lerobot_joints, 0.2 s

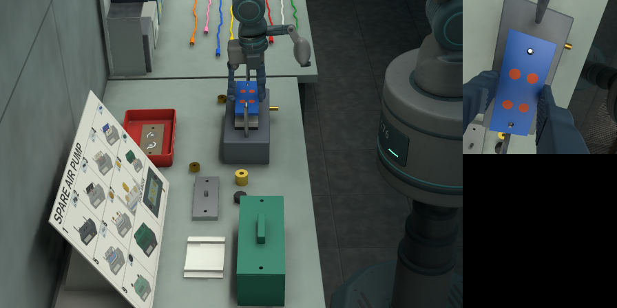R joints 19 29 118 -1 37 -88, 454 -150 129, -8 1 -100, -94 34 8, 55. Torso joints 264. Camera 965 1348 1146, -22 -77 -60, -95 30 -2
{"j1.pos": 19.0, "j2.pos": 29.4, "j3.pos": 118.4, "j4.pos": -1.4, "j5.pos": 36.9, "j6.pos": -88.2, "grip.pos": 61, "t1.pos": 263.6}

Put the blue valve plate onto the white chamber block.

{"j1.pos": 19.0, "j2.pos": 30.1, "j3.pos": 118.5, "j4.pos": -1.4, "j5.pos": 36.0, "j6.pos": -88.2, "grip.pos": 50, "t1.pos": 263.6}
